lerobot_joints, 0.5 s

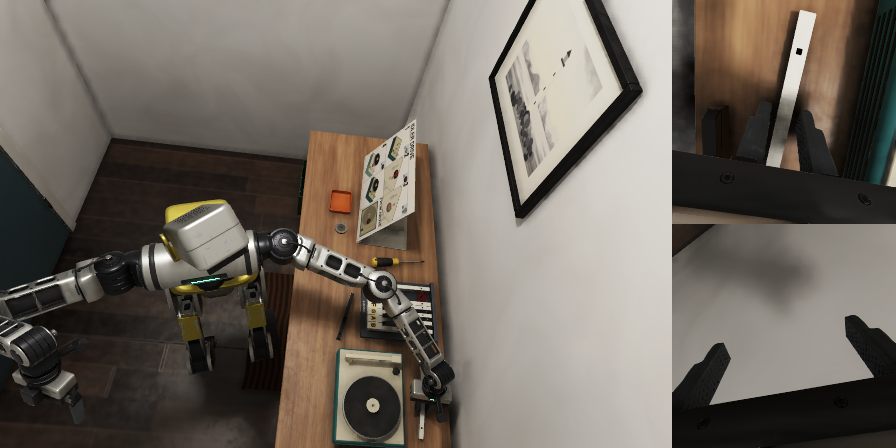R joints 111 77 -70 125 -86 111 -102, 357 -343 315, 40 -15 -91, 53 84 9, 110. L joints 76 61 -88 43 -79 65 -45, 523 575 24, 27 -4 -96, -39 -92 -7, 25. Torso joints 385. Base. Camera 607 116 1404, -48 21 -85, 23 97 11
{"right_j1.pos": 110.9, "right_j2.pos": 77.3, "right_j3.pos": -69.6, "right_j4.pos": 125.3, "right_j5.pos": -86.2, "right_j6.pos": 111.3, "right_j7.pos": -101.5, "right_grip.pos": 100, "left_j1.pos": 76.4, "left_j2.pos": 61.1, "left_j3.pos": -88.0, "left_j4.pos": 42.5, "left_j5.pos": -79.1, "left_j6.pos": 64.8, "left_j7.pos": -45.0, "left_grip.pos": 23, "t1.pos": 385.2, "forward.pos": 0.0, "left.pos": 0.0, "turn_left.pos": 0.0}

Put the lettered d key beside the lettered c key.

{"right_j1.pos": 110.9, "right_j2.pos": 77.3, "right_j3.pos": -69.7, "right_j4.pos": 125.3, "right_j5.pos": -86.2, "right_j6.pos": 111.3, "right_j7.pos": -101.5, "right_grip.pos": 100, "left_j1.pos": 76.2, "left_j2.pos": 60.9, "left_j3.pos": -88.0, "left_j4.pos": 42.3, "left_j5.pos": -79.0, "left_j6.pos": 64.7, "left_j7.pos": -45.1, "left_grip.pos": 0, "t1.pos": 385.2, "forward.pos": -0.3, "left.pos": 0.0, "turn_left.pos": 0.0}
